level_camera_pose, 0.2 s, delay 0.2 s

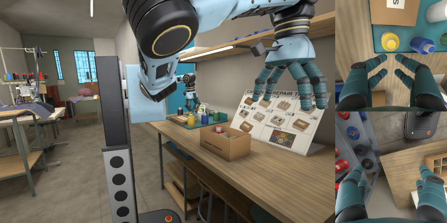R 270 58 359, 0 100 0, -20 0 98, 112, tips 19 -66 131, 19 66 131, -19 66 131, -19 -66 131. L 172 217 1067, 12 99 4, 89 -12 44, 16, tips 19 16 131, 19 -16 131, -19 -16 131, -19 16 131. Base. Camera 354, -1 20 98, 100 5 0
R567515340500600500480500598112t500500500i500500500m500500500r500500500 L543554517512599504589488544016t500500500i500500500m500500500r500500500 B500500500

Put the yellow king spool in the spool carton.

L540558526511599505589488544016
